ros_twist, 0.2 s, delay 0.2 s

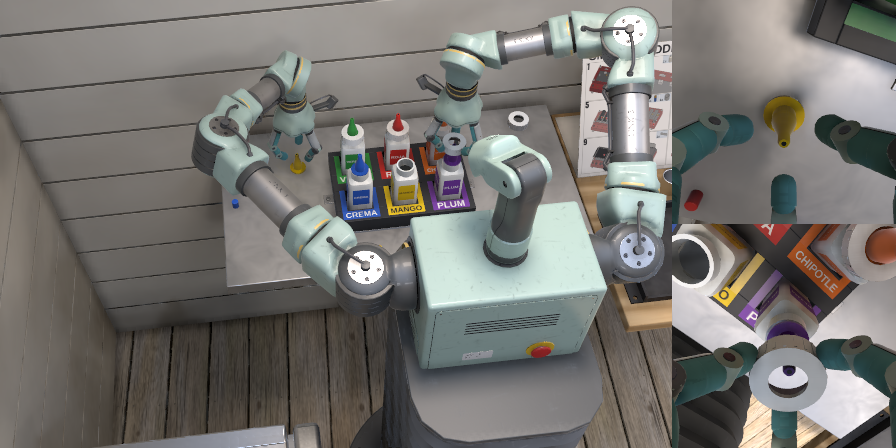R 432 -16 204, 0 0 -100, 21 -98 0, 42, tips 0 -27 146, 27 16 146, -25 15 146. L 568 302 70, 0 0 -100, -67 -74 0, 45, tips 0 31 147, 27 -15 147, -26 -15 147. Base. Camera -661 318 1497, 58 -5 -81, -11 -99 -2

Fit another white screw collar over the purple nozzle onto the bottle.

right_twist: {linear: {x: 0.001, y: -0.004, z: -0.051}, angular: {x: -0.01, y: 0.00, z: 1.98}}
right_gripper: {position: 0.027}
right_thumb: {thumb_x: 0.000, thumb_y: 0.000, thumb_z: 0.000}
right_index: {index_x: 0.000, index_y: 0.000, index_z: 0.000}
right_middle: {middle_x: 0.000, middle_y: 0.000, middle_z: 0.000}
left_twist: {linear: {x: -0.001, y: 0.000, z: -0.074}, angular: {x: 0.00, y: 0.00, z: 0.00}}
left_gripper: {position: 0.034}
left_thumb: {thumb_x: 0.000, thumb_y: 0.005, thumb_z: 0.002}
left_index: {index_x: 0.002, index_y: -0.002, index_z: 0.003}
left_middle: {middle_x: 0.000, middle_y: 0.000, middle_z: 0.000}
cmd_vel: {linear: {x: 0.000, y: 0.000}, angular: {z: 0.00}}
